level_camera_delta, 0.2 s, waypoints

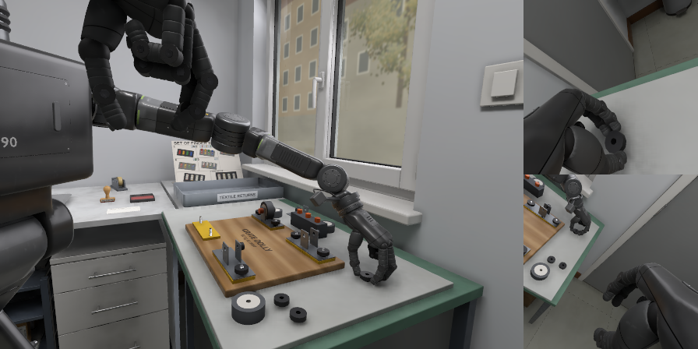R -101 -12 253, 0 100 0, 92 0 40, 37, tips 15 21 124, 24 72 125, 6 73 125, -10 40 66, -22 39 59. L 240 307 571, -1 100 0, -74 -1 67, 25, tips 15 -24 124, 24 -64 125, 6 -65 126, -10 -40 66, -22 -39 60. Base. Camera 335, 0 15 99, 100 -2 0

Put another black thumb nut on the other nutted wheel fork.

R500500500500500500499t500500500i500500500m500499500r500500500l500500500 L500500500500500500484t500492499i500502500m500504499r500500499l501500499 B500500500
